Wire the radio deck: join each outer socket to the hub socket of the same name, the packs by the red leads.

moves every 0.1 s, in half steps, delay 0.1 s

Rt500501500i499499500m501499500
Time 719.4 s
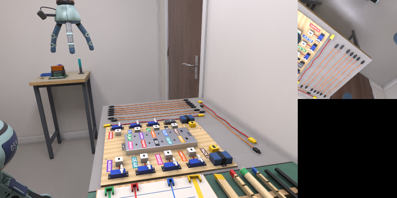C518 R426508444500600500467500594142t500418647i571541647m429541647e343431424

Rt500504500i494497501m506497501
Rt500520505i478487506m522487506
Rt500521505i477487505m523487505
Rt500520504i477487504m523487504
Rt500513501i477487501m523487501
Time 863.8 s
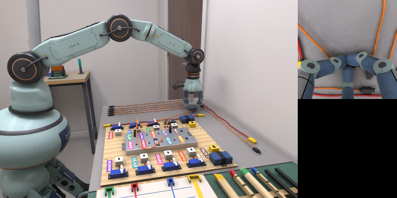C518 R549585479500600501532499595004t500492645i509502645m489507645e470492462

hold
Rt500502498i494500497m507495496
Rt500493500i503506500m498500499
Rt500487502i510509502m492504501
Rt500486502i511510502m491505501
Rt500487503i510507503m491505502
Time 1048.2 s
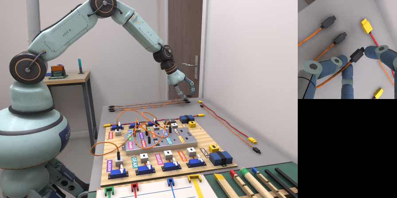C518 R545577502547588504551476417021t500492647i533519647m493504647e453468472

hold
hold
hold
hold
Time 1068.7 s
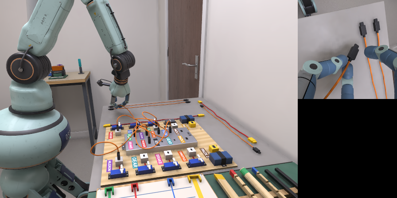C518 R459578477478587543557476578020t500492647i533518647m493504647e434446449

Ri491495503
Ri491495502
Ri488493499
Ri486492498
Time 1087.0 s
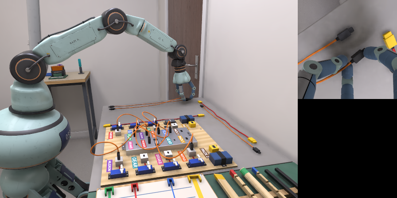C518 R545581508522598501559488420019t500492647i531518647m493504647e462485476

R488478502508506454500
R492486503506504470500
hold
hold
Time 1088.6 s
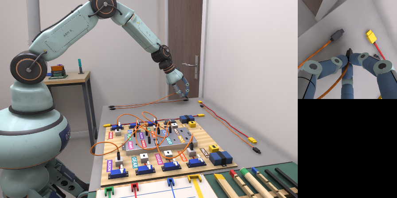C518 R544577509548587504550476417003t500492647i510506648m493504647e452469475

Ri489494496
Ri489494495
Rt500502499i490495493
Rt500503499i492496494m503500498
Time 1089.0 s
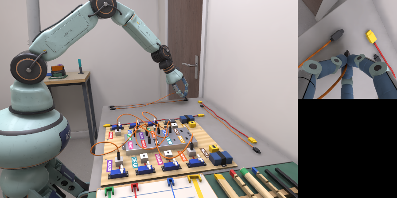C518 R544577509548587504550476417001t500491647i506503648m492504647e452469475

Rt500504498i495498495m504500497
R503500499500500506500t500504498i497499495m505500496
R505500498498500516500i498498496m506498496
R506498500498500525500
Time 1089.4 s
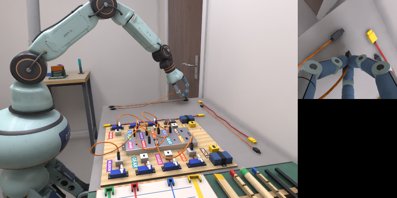C518 R544577508545589503551477417001t500493646i506505646m493506646e453470475

R506498500497500529500
R507498499497500533500
R509500499498500542500t500498501i501499502m501496501
R512500503498500549500t500498502m501494501
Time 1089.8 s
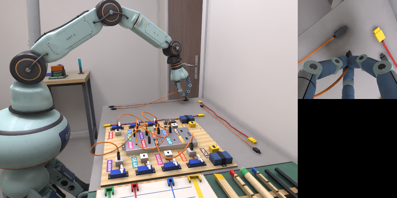C518 R544576508523597502555488418000t500493646i506505645m493506646e458477475

R508508501497500540500t500497502m502492501
R503520499496500520500t500501500m501497499
R501522498494500510500m501500499
R501516498490500509500m501501498
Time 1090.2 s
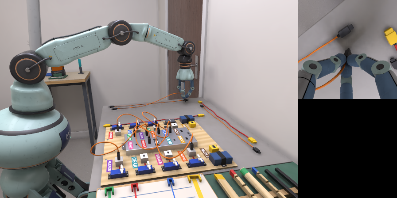C518 R545579508499600499557500418002t500489648i508504647m492503648e467496477

R501510498491500507500t500502499m501501499
Rt500503498i499500500
R501502498t500505497
R503496499i498500499m501500499
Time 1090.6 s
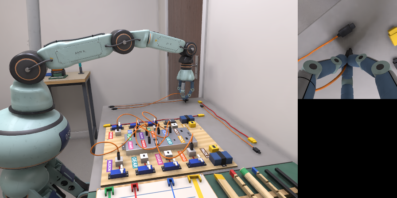C518 R545580508495600494557498418002t500491647i507504647m492504647e468506479

R502486501t500506496
R500478500t500506497i497499499
R500480500t500506497i498498499m501498499
hold
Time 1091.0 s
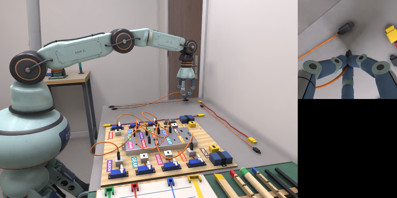C518 R545577508495600494557498418001t500492646i507505647m492505647e468505479

R500498500
hold
R500498500
R499478493
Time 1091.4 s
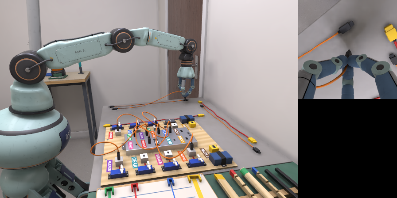C518 R545576508495600494557498418001t500492646i507505647m492505647e468504479

R494450483
R488426465500498500500
R482416448502494501500
R475426428502494501500
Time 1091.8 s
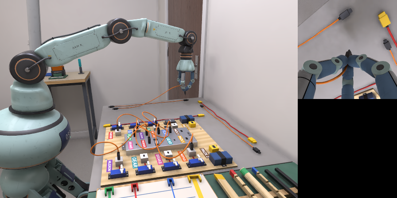C518 R543564503496600494558498419001t500492646i507505647m492505647e466495476

R470446413500494500500
R466466402500492500500
R466486398502492501500
R465496395502492501500
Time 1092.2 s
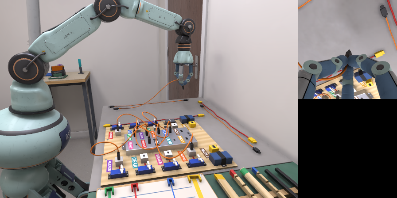C518 R537554484496600495562499422001t500492646i507505647m492505647e459473465

R465498393501492498500
R464500397501492498500
R464500397502492501500
R465498395502492501500
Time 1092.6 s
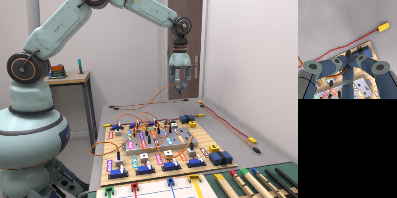C518 R529554461498600497567499426001t500492646i507505647m492505647e452461454

R465498395500492500500
R463500394500492500500
R464500397500492500500
R466500396501492498500
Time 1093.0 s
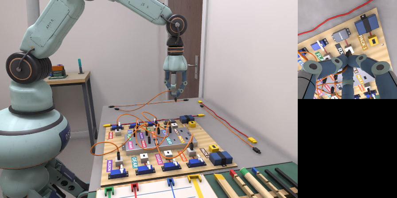C518 R522554438498600498571500430001t500492646i507505647m492505647e446455445

R466500398501492498500
R465504395500492500500
R465514400500492500500
R465534404500492500500
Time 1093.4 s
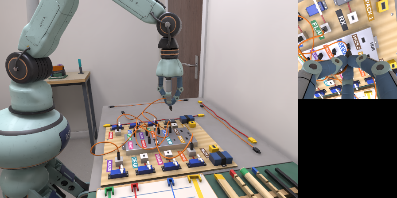C518 R514555415499600499576500435001t500492646i507505647m492505647e441452436

R472554415500492500500
R478564437
R486564460500498500500
R492542482
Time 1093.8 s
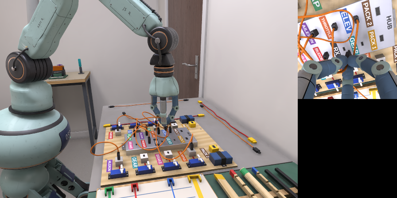C518 R509565400500600500579500438001t500492646i507505647m492505647e443455428

R496518494
hold
hold
hold
hold
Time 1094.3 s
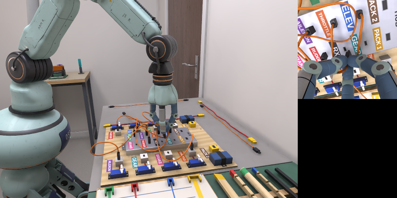C518 R508570397500600500579500438001t500492646i507505647m492505647e445457426

R492506503
R484512507
R488512504
R496508499
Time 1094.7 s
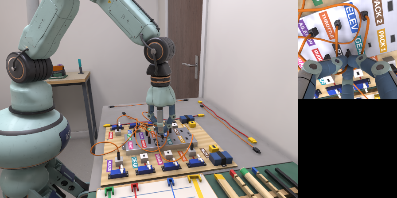C518 R506572398500600500579500438001t500492646i507505647m492505647e445456426

R500508496
R500508496
R500508496
R499506497t500499501i501499500
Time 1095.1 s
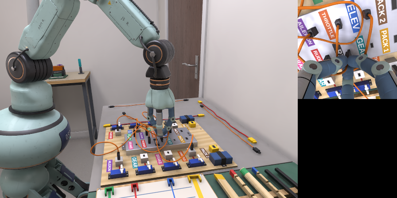C518 R506574397500600500579500438001t500492646i507505647m492505647e445457425

R499506497i501498500m502497499
Rt500499502m503496499
Ri501498500m502497499
R502504501i500498500
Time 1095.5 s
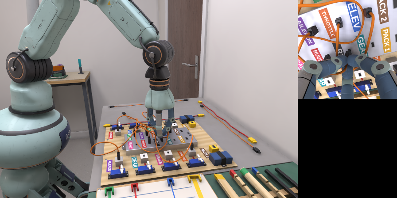C518 R506574397500600500579500438001t500492647i507504647m492505647e445457425

Rm502498499
R506504502500510500500t500500499i499500500m501499499
R509504506500518500500
R510506506500518500500t500501498
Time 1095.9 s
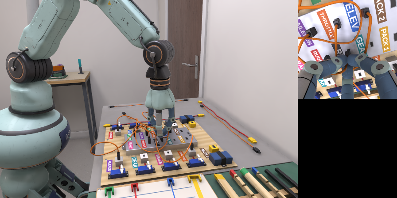C518 R506574397500600500576500435002t500492647i508504647m492505647e445457425

R509506506500516500500t500502498m502499499
R505508504500526500500m503498499
R500508504500532500500t500503498m504498498
R499510504500506500500t500503499m504497498
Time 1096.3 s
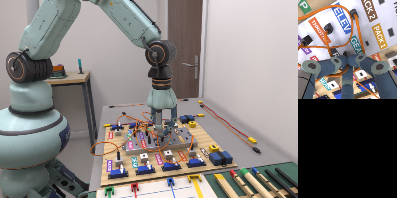C518 R508574398500600500564500423001t500491646i507504647m492505647e446458426

R497512501500474500500t500504500m505496498
R497512501502458501500t500504501m505495498
R500514500502460501500t500500501m501498500
R502520501502488501500t500498501m501496499
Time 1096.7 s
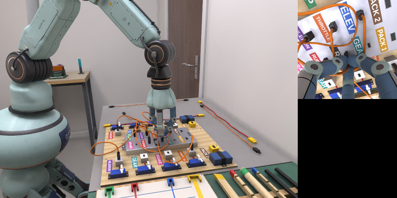C518 R507574398500600500576500436001t500494647i508505647m493506647e446457426

R502524501500516500500t500496501m501493498
R500528500500522500500t500495501m502492498
R500526500500514500500m502491497
R500526500t500497502
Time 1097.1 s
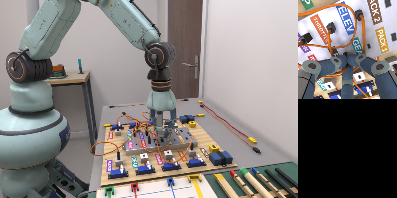C518 R508575398500600500572499430002t500491646i508504647m493504646e446458425

R499526502
R499524502
R499518502t500503501m500500501
R499508502t500504501
R501498503t500505501m501499501
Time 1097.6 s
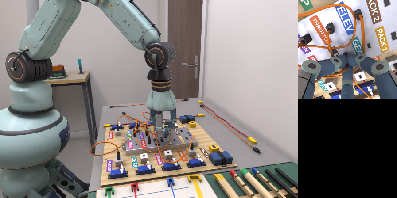C518 R507575398500600500571500430001t500492646i508504647m493505647e447458425

R502488501500502500500
R503480499m502497499
R501476498500500500500t500501498m501498499
R500478500t500500498m501499499
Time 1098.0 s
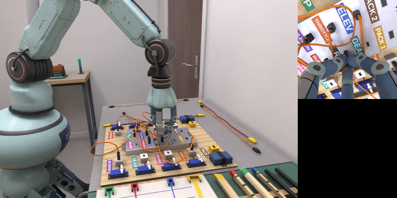C518 R507572398500600500570500429001t500492649i508504647m492505648e445457426

R500486500
hold
hold
hold
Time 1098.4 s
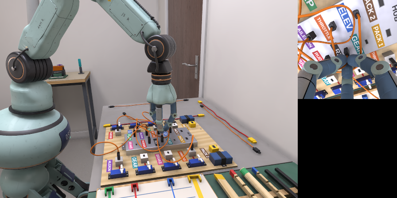C518 R507570398500600500571500429002t500491648i507504647m492504648e444456426

R500500500t500496499i509506500m497502499
hold
Ri509506499
Ri510506499
Ri511506500m499501500
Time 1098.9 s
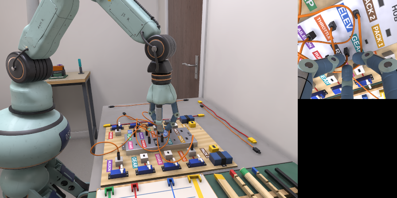C518 R507570398500600500571500429013t500487647i516509646m489506647e444456426

Ri513507501
Ri512507501
hold
hold
